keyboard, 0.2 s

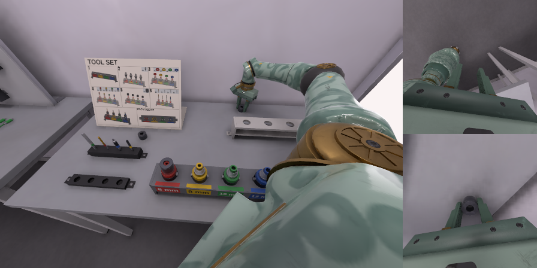R 223 433 623, 1 100 0, -68 0 74, 34. L -433 258 -217, 0 100 0, -68 0 74, 35. Base. Head -46 46. Camera 1310, 0 72 70, 100 0 0

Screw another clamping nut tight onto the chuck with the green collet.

R> a5 r17 s6 x34
